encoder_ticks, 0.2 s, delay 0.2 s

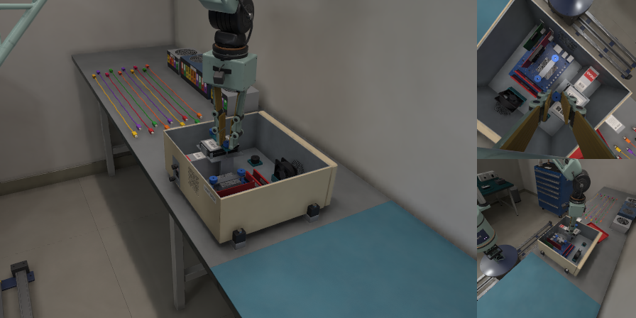R joints -32 46 86 0 47 -1, 774 466 967, 0 0 -100, -54 84 0, 28. Torso joints 149. Base. Camera 283 -414 1512, 44 73 -52, 87 -49 5
1683,2577,3031,2047,2583,2040,28,149,0,0,2048

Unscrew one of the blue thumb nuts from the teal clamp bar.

1684,2574,3036,2050,2576,2462,28,149,0,0,2048
